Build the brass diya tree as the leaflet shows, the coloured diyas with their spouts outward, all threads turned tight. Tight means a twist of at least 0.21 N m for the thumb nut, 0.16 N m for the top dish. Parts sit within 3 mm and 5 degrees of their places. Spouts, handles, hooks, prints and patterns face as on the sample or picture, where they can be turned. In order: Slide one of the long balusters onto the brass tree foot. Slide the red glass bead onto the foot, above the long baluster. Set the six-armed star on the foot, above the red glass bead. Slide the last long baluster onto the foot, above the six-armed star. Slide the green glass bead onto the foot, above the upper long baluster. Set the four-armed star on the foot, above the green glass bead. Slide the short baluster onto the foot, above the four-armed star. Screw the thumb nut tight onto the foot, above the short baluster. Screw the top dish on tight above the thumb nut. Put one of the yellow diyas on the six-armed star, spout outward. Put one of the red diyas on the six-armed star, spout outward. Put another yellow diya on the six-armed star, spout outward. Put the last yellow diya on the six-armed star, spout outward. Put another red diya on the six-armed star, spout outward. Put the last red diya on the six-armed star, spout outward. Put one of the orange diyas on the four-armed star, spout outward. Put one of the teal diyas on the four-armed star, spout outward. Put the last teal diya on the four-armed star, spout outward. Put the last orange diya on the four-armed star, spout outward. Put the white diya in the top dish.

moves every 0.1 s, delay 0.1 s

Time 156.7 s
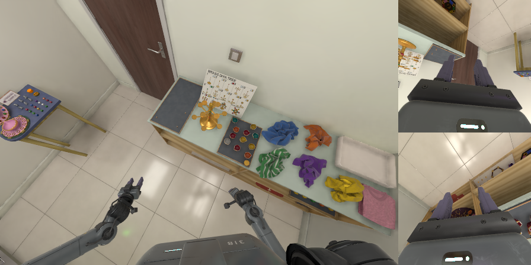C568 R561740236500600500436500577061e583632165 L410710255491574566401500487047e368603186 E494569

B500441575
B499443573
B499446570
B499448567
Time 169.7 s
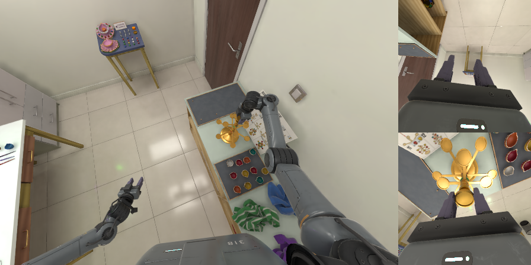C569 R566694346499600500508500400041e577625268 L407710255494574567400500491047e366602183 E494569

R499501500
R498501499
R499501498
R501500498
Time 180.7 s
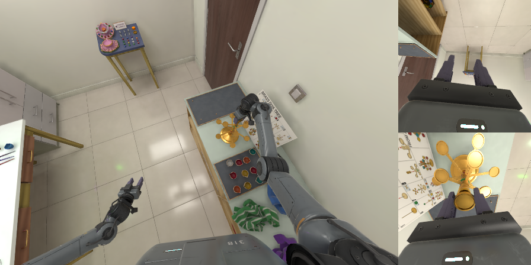C569 R565699346500600500404500474042e569633259 L407710255494574567400500491047e366603183 E494569

R499500501500553500500
R499500501500554500500
R499500501500554500500
R499500501500554500500
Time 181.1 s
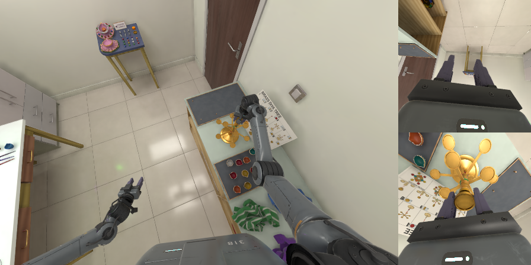C569 R565699346500600500415500552042e566636256 L407710255494574567400500491047e366603183 E494569

R499500501500554500500
R499500501500553500500
R499500501500553500500
R499500500500554500500
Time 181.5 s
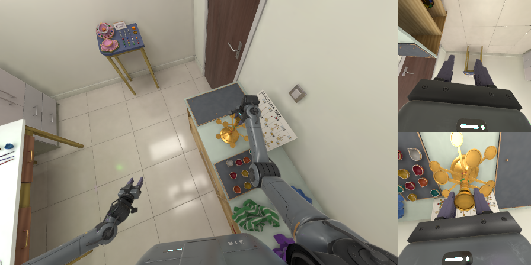C569 R565699346500600500469500595042e564636256 L407710255494574567400500491047e366603183 E494569

R499500500500554500500
R499500500500553500500
R499500500500553500500
R499500500500554500500
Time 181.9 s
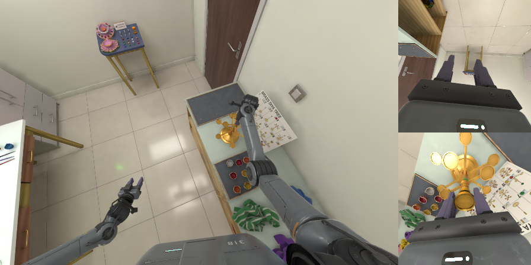C569 R565699346500600500556500583042e560634258 L407710255494574567400500491047e366603183 E494569

R499500500500554500500
R499500500500554500500e491491511
R499500500500554500500
R499500500500554500500
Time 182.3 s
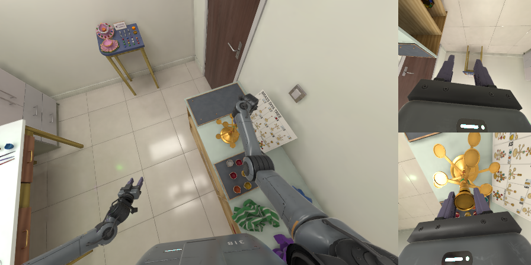C569 R565699346500600500599500515042e555630263 L407710255494574567400500491047e366603183 E494569

R499500500500554500500
R499500500500550500512e489487512
R499500500500531500500
hold
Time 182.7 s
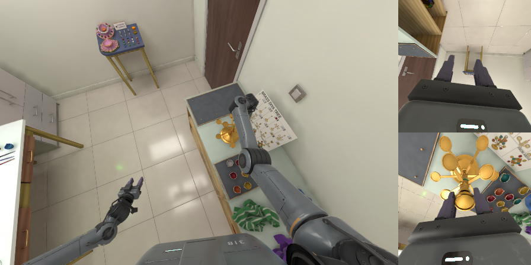C569 R566699346500600500587500451042e551625268 L407710255494574567400500491047e366603183 E494569

hold
hold
hold
R500500500500497500500
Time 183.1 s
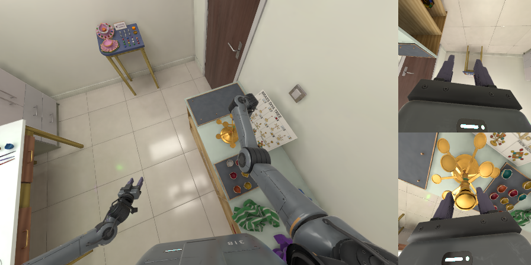C569 R565699346500600500586500449054e551625268 L407710255494574567400500491047e366603183 E494569

R500500500500478500500
R500500500500458500500
R501500499500449500500
R501500499500447500500e514515485
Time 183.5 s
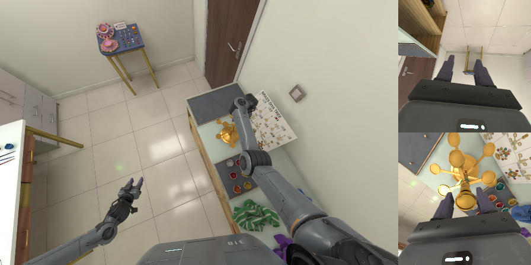C569 R565699346500600500600500491054e553627266 L407710255494574567400500491047e366602183 E494569

R500500500500447500500
R500500500500447501500
R499500501500448501500
R501500500500448500500
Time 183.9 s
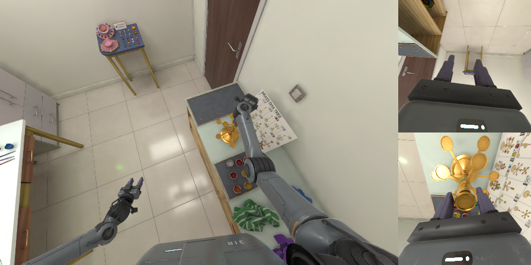C569 R565699346500600500568500574054e559633260 L407710255494574567400500491047e366602183 E494569

R500500500500448500500
R500500500500448501500
R500500500500448501500
R500500500500448500500
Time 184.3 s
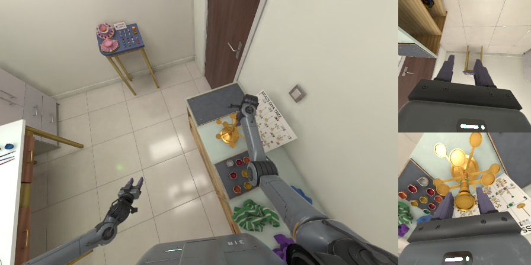C569 R565699346500600500493500600054e562636257 L407710255494574567400500491047e366602183 E494569

R500500500500447500500
R500500500500447501500
R500500500500448501500
R500500500500448500500
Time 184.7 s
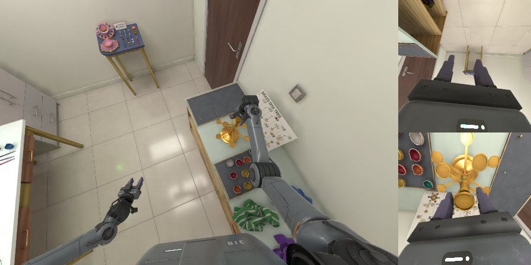C569 R565699346500600500429500571054e564636256 L407710255494574567400500491047e366602183 E494569

R500500500500448500500
R500500500500448500500e509495507
R500500501500447500500
R501500501500447501500
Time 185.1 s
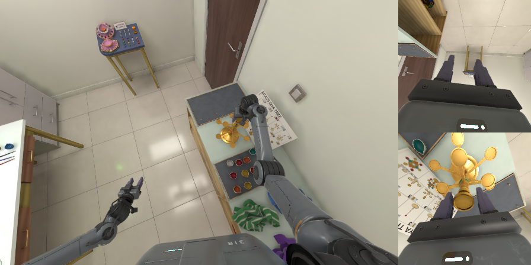C569 R565699346501600500400501497054e568635257 L407710255494574567400500491047e366602183 E494569

R499500500499448501500
R500499500499448500500
R500500500500448500500
R500500500500448500500
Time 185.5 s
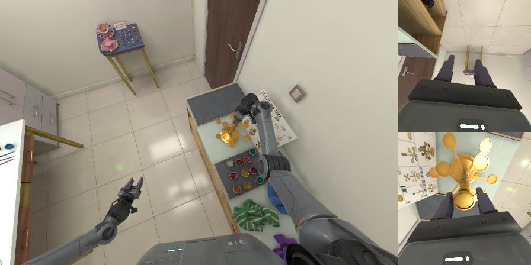C569 R565699346500600500441500419054e573630263 L407710255494574567400500491047e366602183 E494569

R500500500500447500500
R500499501500448501500
R500500500499448500500
R500500500500448500500
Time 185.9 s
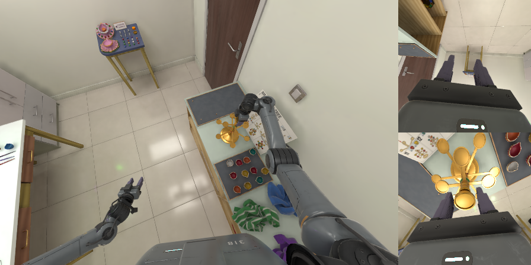C569 R565699346500600500519500402054e579624269 L407710255494574567400500491047e366602183 E494569

R500500500500447501500
R501500499500447500500
R500499500500448500500
R500500500499448500500
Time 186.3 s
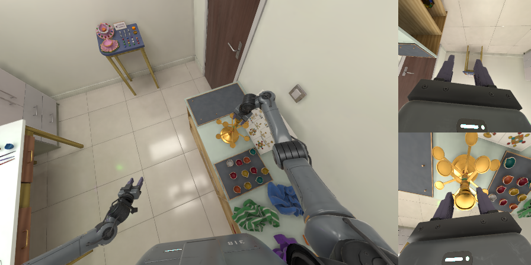C569 R565699346500600500579500438054e582619272 L407710255494574567400500491047e366602183 E494569

R500500501500448500500e503492506
R500500500500447501500
R499500499500447500500
R500499501500451500500
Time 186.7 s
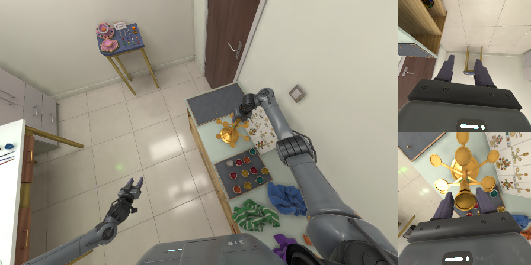C569 R565699346500600500597500524054e584614276 L407710255494574567400500491047e366602183 E494569

R500500500500470500500
R500500500500490500500
hold
R499500501500501500480
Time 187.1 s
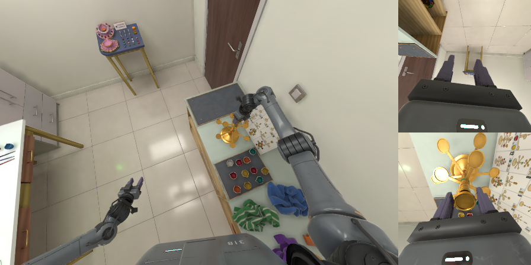C569 R565699346500600500587500550054e585613277 L407710255494574567400500491047e366602183 E494569

hold
R500500500
hold
hold
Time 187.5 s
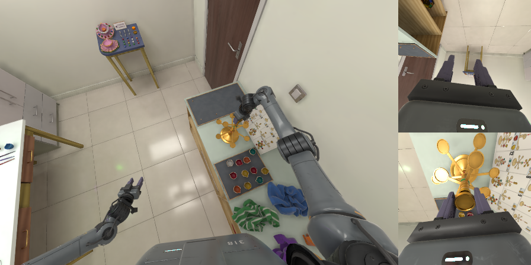C569 R565699346501600500587499549042e585613277 L407710255494574567400500491047e366602183 E494569

hold
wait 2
R499500499500521501500
R499500499500543501500
R499500499500551500500e495510494
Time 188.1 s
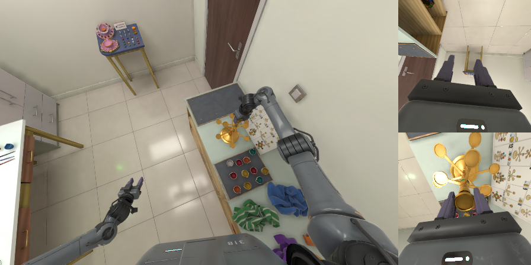C569 R565699346500600500596500528042e585613276 L407710255494574567400500491047e366602183 E494569

R499500499500552500500
R499500499500552501500
R498500499500551501500
R498500499500551500500
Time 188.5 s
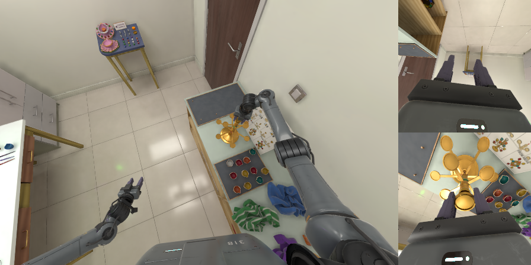C569 R566699346500600500583500444042e582618273 L407710255494574567400500491047e366603183 E494569

R498500499500552500500e492513491
R498500500500552500500
R498500500500551500500
R498500500501552500500
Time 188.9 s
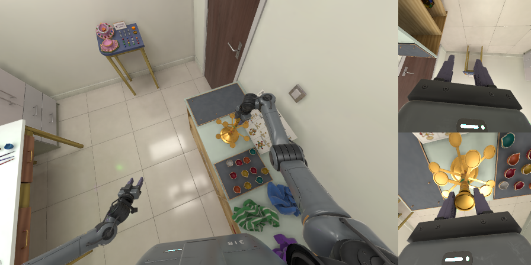C569 R566699346500600500519499402042e579623270 L407710255494574567400500491047e366602183 E494569

R498500500501552500500
R497500500500552501500
R498500501500552501500
R498500501500551500500
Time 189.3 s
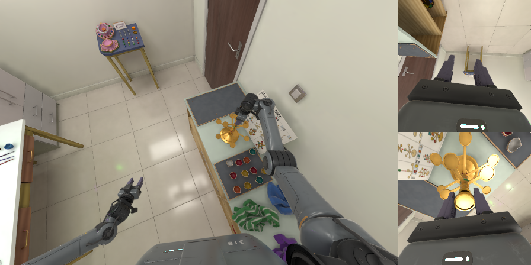C569 R566699346500600500452500412042e576627266 L407710255494574567400500491047e366602183 E494569

R498500501500551500500
R498500501500552500500
R498500501500552500500
R498500501501552500500
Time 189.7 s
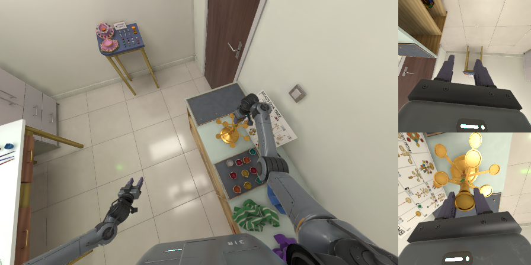C569 R566699346500600499404500471042e570632261 L407710255494574567400500491047e366602183 E494569

R499500501501552500500
R499500501500552500500
R499500501500552500500
R499500501500552500500
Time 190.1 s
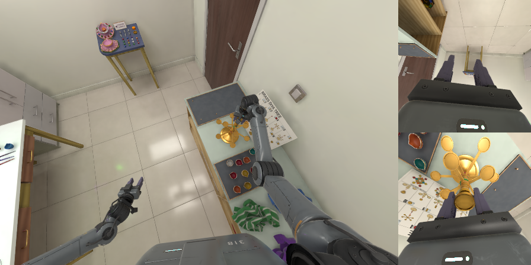C569 R565699346500600500417500556042e566636256 L407710255494574567400500491047e366602183 E494569

R499500501500552500500
R499500501500552500500
R500500501500552500500
R500500501500551500500
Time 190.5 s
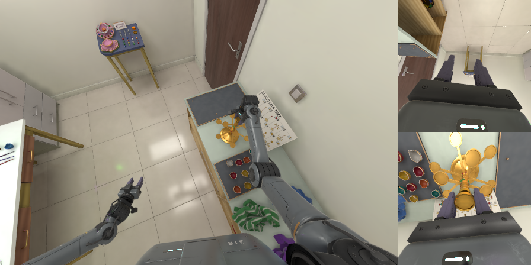C569 R565699346500600500472500596042e564636256 L407710255494574567400500491047e366602183 E494569

R500500501500551500500
R500500500500552500500
R500500500500552500500
R500500500500552500500
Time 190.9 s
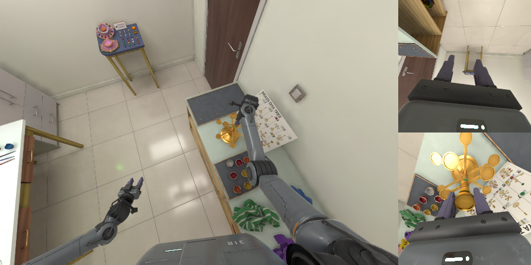C569 R565699346500600500556500583042e560634258 L407710255494574567400500491047e366602183 E494569

R500500500500551500500
R499500500500547500500
R499500500499543500500
R499500500499535500500
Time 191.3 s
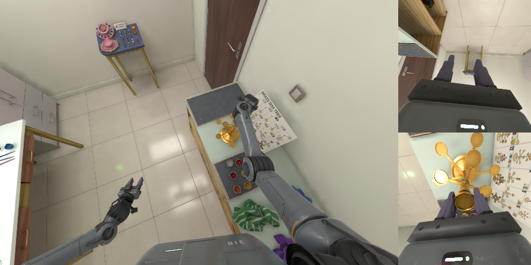C569 R565699346500600500594500534042e557632261 L407710255494574567400500491047e366602183 E494569

R499500500500527500500e496495505
R499500500500516500500
hold
hold
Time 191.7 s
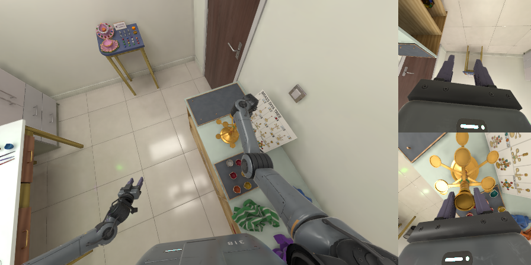C569 R565699346500600500600500503042e555629264 L407710255494574567400500491047e366603183 E494569

R499500500500501500518
hold
hold
hold
R500499500
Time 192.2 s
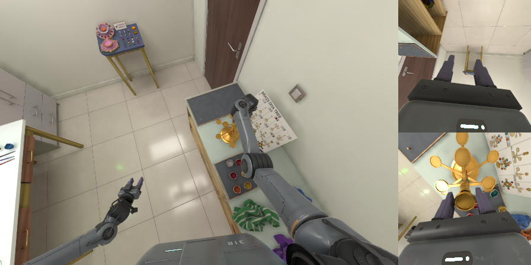C569 R565699346500600500600500502060e555629264 L407710255494574567400500491047e366603183 E494569

hold
R500500500500497500500
R500500500500481500500
R501500500500464500500
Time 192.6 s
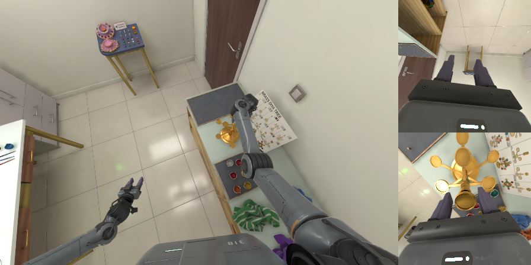C569 R565699346500600500600500508060e555630263 L407710255494574567400500491047e366603183 E494569

R501501499500458500500
R500499500500460500500
R499492500500475500500
R501483500500492500500
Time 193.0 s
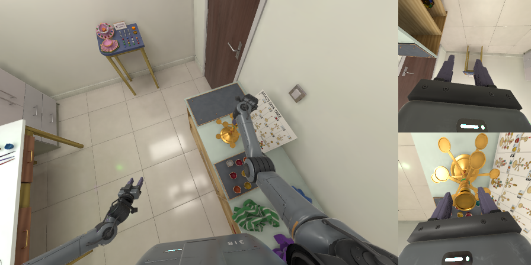C569 R565699346500600500578500562060e559633260 L407710255494574567400500491047e366603183 E494569

R502472498500497500500
R505467493500496500500
R513484482500491501500
R520507473500485501500
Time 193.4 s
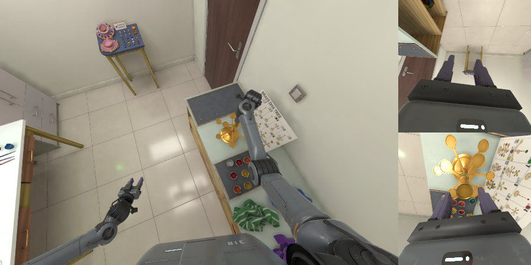C569 R567687344500600501573499569060e566636255 L407710255494574567400500491047e366603183 E494569

R523521467499482500500
R523523468499481500500
R523523468500481500500
R523523468500481500500
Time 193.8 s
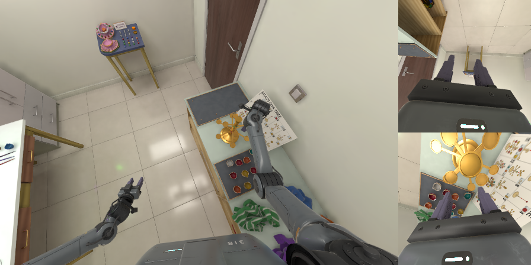C569 R577695330500600500551500586060e569644241 L407710255494574567400500491047e366602183 E494569

R523523468500482500500
R523522469500482500500
R524523468500481500500
R523523468500481500500
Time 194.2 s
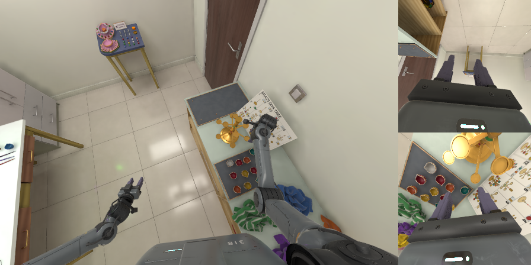C569 R586704317500600500528500596060e568647230 L407710255494574567400500491047e366603183 E494569

R523523468500482500500
R523523468500482500500
R523522468500481499500
R523522468500481499500
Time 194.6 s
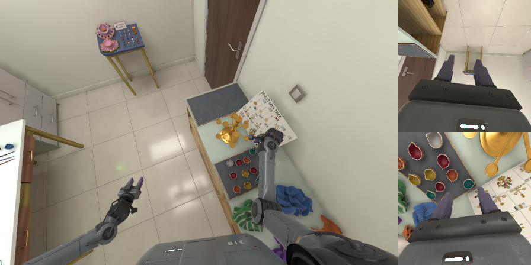C569 R598716301500600500495500600060e565649217 L407710255494574567400500491047e366603183 E494569

R523523469500482500500
R523523469500482500500
R523522468500481500500
R523522468500481500500e504500486
